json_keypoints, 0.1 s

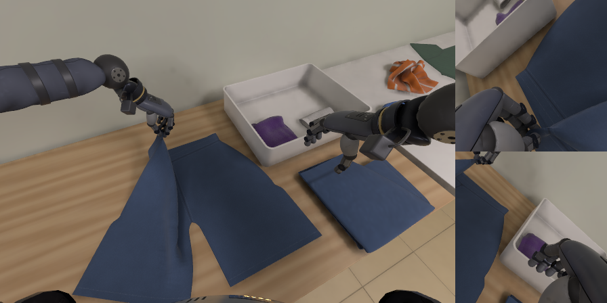R 392 -215 1033, 0 0 -100, 88 48 0, 72, tips 15 3 124, 21 90 126, 4 90 125, -12 91 122, -27 91 109. L 554 211 923, -10 23 -97, -41 88 26, 0, tips 16 -46 122, 20 -58 126, 4 -54 124, -12 -50 122, -28 -52 109. Base. Head 0 53. Camera 125 0 1392, 61 0 -80, 0 -100 0
{"right": {"points": [391.9, -215.1, 1152.6, 351.7, -237.4, 1032.7, 432.4, -193.5, 1032.6], "thumb": [15.0, 3.4, 124.4], "index": [21.0, 90.4, 125.8], "middle": [4.0, 90.2, 125.2], "ring": [-12.5, 91.2, 121.7], "little": [-27.3, 90.7, 108.7]}, "left": {"points": [566.6, 183.0, 1038.8, 550.3, 220.0, 925.3, 558.4, 202.4, 920.2], "thumb": [15.7, -45.8, 122.1], "index": [20.2, -58.2, 126.0], "middle": [4.2, -54.1, 124.4], "ring": [-12.4, -50.2, 121.8], "little": [-27.7, -52.0, 109.4]}, "base": [0.0, 0.0, 0.000], "head": [-0.001, 0.920]}

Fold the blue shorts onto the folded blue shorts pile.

{"right": {"points": [391.8, -214.9, 1152.7, 351.6, -237.3, 1032.7, 432.3, -193.3, 1032.7], "thumb": [15.1, 2.9, 124.4], "index": [21.0, 90.2, 125.8], "middle": [4.0, 89.8, 125.2], "ring": [-12.5, 91.0, 121.7], "little": [-27.8, 92.8, 108.5]}, "left": {"points": [569.6, 178.2, 1038.3, 552.3, 216.1, 925.4, 560.4, 198.6, 920.0], "thumb": [18.3, -68.6, 110.1], "index": [19.8, -39.5, 118.4], "middle": [4.5, -47.8, 121.0], "ring": [-12.4, -50.1, 121.8], "little": [-27.6, -52.4, 109.4]}, "base": [-0.2, 0.0, 0.000], "head": [-0.001, 0.922]}
